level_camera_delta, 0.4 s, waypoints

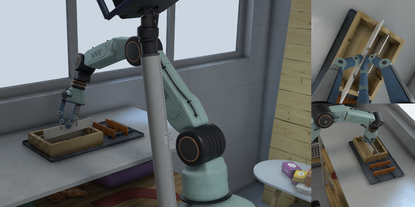R -340 579 1670, -26 93 -26, -66 3 75, 0, tips 0 -9 146, 5 5 145, -5 5 146. Base. Camera 1515, 0 28 96, 100 -2 0

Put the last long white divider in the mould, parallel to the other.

R501546500497500504530t500526483i473482475m528481473 B500500500
